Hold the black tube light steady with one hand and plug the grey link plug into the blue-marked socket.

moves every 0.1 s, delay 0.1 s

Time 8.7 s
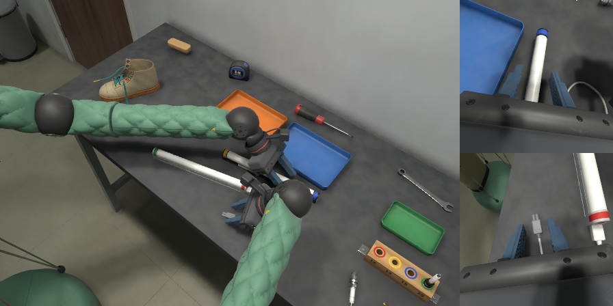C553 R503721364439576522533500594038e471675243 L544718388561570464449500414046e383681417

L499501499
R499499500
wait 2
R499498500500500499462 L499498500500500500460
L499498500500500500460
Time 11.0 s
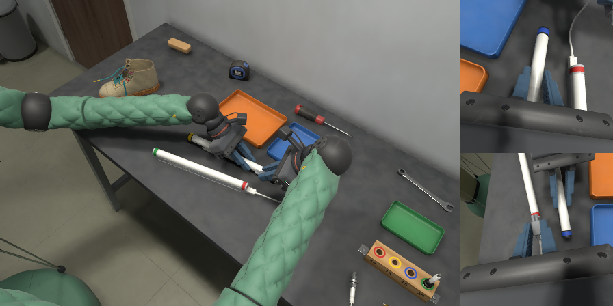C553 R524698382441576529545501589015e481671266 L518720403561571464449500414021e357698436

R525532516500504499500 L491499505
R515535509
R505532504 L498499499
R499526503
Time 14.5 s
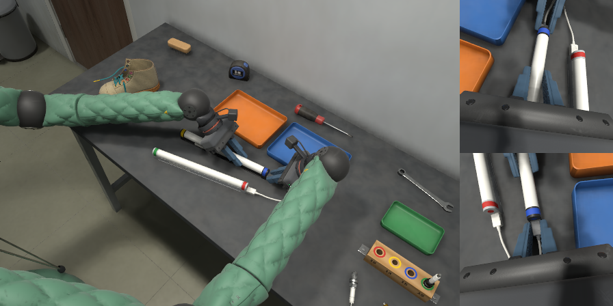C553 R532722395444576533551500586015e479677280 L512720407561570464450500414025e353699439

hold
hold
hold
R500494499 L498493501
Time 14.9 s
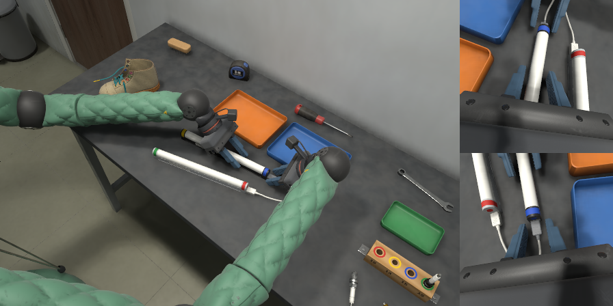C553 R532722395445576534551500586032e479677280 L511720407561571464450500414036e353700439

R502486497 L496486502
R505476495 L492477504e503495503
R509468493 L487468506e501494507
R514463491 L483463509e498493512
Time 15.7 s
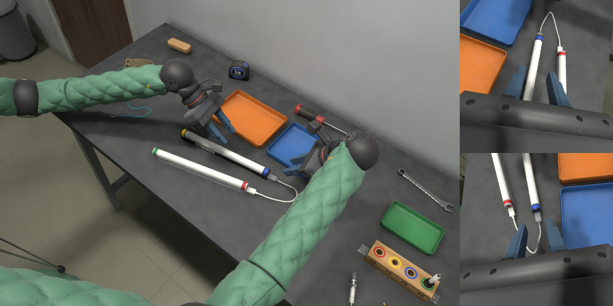C553 R543699389445576534552500586032e484668278 L501697413561570464450500414036e348697448

R512478492 L486478508e500494508
R506485495 L491486504
R502492498 L495493502
R499497499
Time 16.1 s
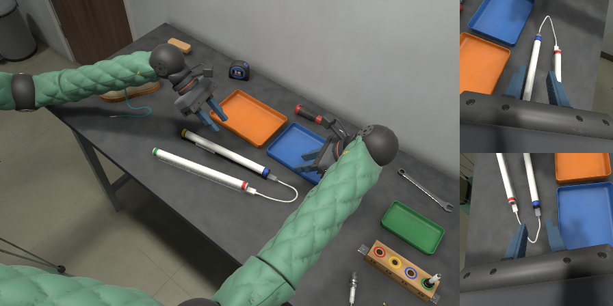C553 R547692386445576534552500586032e487663279 L496690416561571464450500414036e345695452

hold
L499498500
hold
hold
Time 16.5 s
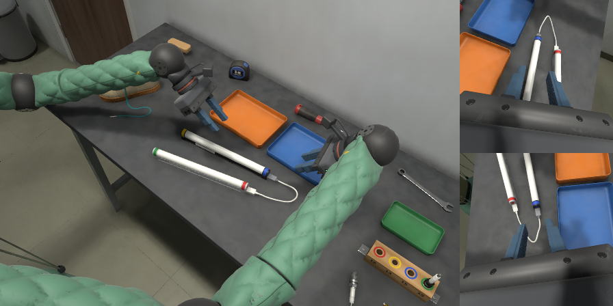C553 R548692386445576534551500586032e487663279 L496690416561571464450500414036e345695453

hold
hold
hold
hold
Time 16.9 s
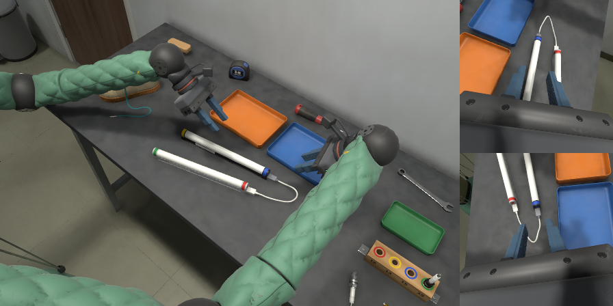C553 R547692386445576534551500586032e487663279 L496690416561571464450500414036e345695453

done
